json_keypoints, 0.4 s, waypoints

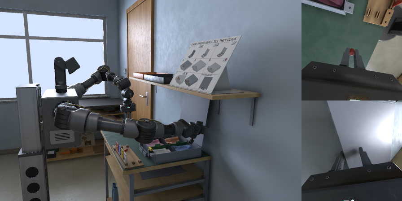R 888 -202 969, 77 61 -18, -61 79 9, 44. L 503 211 942, 0 -5 -100, -100 0 0, 14. Base. Camera 70 -1346 1381, 36 92 -17, 93 -37 1
{"right": {"points": [795.5, -275.9, 990.3, 907.2, -227.5, 966.0, 868.4, -177.2, 971.5]}, "left": {"points": [503.5, 217.8, 1061.9, 486.3, 211.5, 942.1, 520.5, 211.5, 942.0]}, "base": [0.0, 0.0, 0.000]}

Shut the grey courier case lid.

{"right": {"points": [793.6, -275.5, 989.6, 905.6, -227.2, 966.1, 866.7, -176.8, 971.1]}, "left": {"points": [503.5, 217.5, 1062.0, 488.7, 211.2, 942.2, 517.9, 211.2, 942.1]}}
